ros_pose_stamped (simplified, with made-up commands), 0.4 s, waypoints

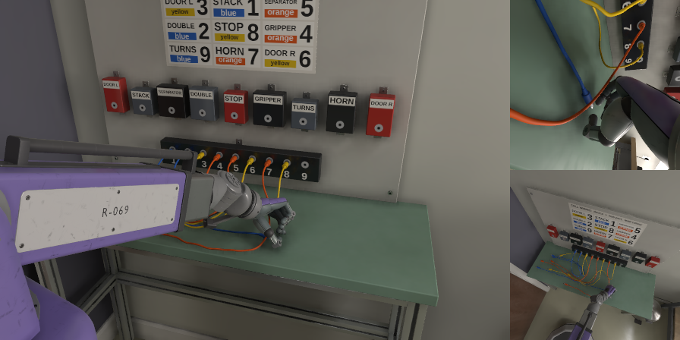R 689 -20 805, 16 -58 -80, 97 26 0, 7, tips 17 29 104, 18 66 105, 7 36 87, -9 31 78, -18 32 70. Base. Camera -33 -403 1367, 76 49 -42, 54 -84 -1
pose: {position: {x: 0.6885, y: -0.0203, z: 0.8052}, orientation: {x: 0.577, y: 0.752, z: -0.192, w: 0.253}}
gripper: {position: 0.0069}
thumb: {thumb_x: 0.0175, thumb_y: 0.0295, thumb_z: 0.1035}
index: {index_x: 0.0179, index_y: 0.0663, index_z: 0.1049}
middle: {middle_x: 0.0065, middle_y: 0.0365, middle_z: 0.0867}
ring: {ring_x: -0.0086, ring_y: 0.0314, ring_z: 0.0783}
little: {little_x: -0.0183, little_y: 0.0322, little_z: 0.0702}
base: {forward: 0.0000, left: 0.0000, turn_left: 0.000}

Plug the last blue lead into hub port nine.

pose: {position: {x: 0.6773, y: 0.0190, z: 0.8029}, orientation: {x: 0.577, y: 0.752, z: -0.192, w: 0.252}}
gripper: {position: 0.0071}
thumb: {thumb_x: 0.0175, thumb_y: 0.0290, thumb_z: 0.1037}
index: {index_x: 0.0178, index_y: 0.0661, index_z: 0.1049}
middle: {middle_x: 0.0064, middle_y: 0.0358, middle_z: 0.0861}
ring: {ring_x: -0.0087, ring_y: 0.0313, ring_z: 0.0778}
little: {little_x: -0.0178, little_y: 0.0323, little_z: 0.0703}
base: {forward: 0.0000, left: 0.0001, turn_left: 0.000}
